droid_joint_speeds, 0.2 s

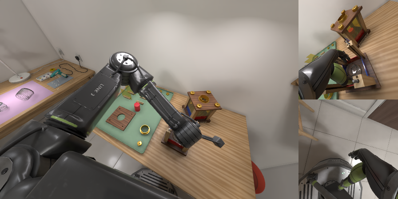R joints -35 13 -4 41 -92 9 -135, -63 -312 445, 37 52 -77, -37 -67 -64, 96, tips 15 -12 123, 21 106 124, 4 106 125, -13 107 122, -28 104 102. L joints 96 1 -112 118 52 -88 124, 355 -59 934, 0 0 -100, -100 0 0, 59, tips 15 -10 124, 24 -84 126, 6 -83 125, -10 -40 65, -21 -40 59. Torso joints 457. Base. Head 19 48. Camera 95 23 1424, 63 22 -74, 32 -95 0

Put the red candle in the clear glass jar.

[0.00, 0.00, 0.01, -0.01, 0.01, 0.00, -0.02, 0.00, 0.000, 0.000, 0.000, 0.000, 0.000, 0.000, 0.000, 0.000, 0.000, 0.000, 0.000, 0.000, 0.000, 0.000, 0.000, 0.41, 0.11, 0.42, 0.14, 0.52, -0.12, -0.19, 0.39, 0.000, 0.000, 0.000, 0.000, 0.000, 0.000, 0.000, 0.000, 0.000, 0.000, 0.000, 0.000, 0.002, 0.005, 0.008, 0.000, 0.000, 0.000, 0.00, 0.00, 0.00]
